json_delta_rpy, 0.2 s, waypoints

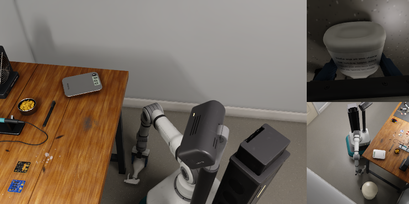R 526 -48 27, -20 28 -94, -82 -58 0, 80. Camera -297 587 1736, 51 -46 -73, -64 -77 3

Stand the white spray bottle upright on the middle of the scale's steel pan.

{"arm": {"position": {"x": -16.0, "y": -74.2, "z": 8.8}, "rotation": {"roll": -0.1, "pitch": 0.3, "yaw": 0.4}, "grip": 0.64}}
